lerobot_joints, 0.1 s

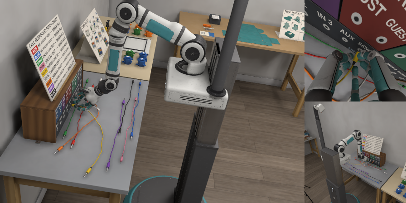R joints 6 63 115 -6 -43 109, 624 -39 67, 71 0 -71, -22 -95 -22, 28, tips 0 -21 147, 21 -7 147, 13 18 147, -14 19 147, -21 -6 147. Torso joints 908. Camera 221 1493 1169, 0 -84 -55, -99 -8 13
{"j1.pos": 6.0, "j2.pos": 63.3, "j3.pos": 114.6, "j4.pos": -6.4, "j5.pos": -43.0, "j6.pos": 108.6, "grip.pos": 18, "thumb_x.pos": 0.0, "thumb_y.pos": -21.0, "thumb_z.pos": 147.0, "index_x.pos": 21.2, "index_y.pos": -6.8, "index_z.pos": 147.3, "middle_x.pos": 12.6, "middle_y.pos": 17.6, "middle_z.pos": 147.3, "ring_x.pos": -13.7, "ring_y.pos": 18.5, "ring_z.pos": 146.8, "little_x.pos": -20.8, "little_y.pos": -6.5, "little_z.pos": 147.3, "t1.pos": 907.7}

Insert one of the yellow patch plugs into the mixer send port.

{"j1.pos": 6.0, "j2.pos": 63.3, "j3.pos": 114.6, "j4.pos": -6.5, "j5.pos": -43.0, "j6.pos": 108.6, "grip.pos": 7, "thumb_x.pos": 0.0, "thumb_y.pos": -14.9, "thumb_z.pos": 146.0, "index_x.pos": 12.9, "index_y.pos": -3.9, "index_z.pos": 147.1, "middle_x.pos": 8.6, "middle_y.pos": 12.6, "middle_z.pos": 146.3, "ring_x.pos": -6.7, "ring_y.pos": 8.6, "ring_z.pos": 145.8, "little_x.pos": -14.8, "little_y.pos": -4.5, "little_z.pos": 146.3, "t1.pos": 907.7}
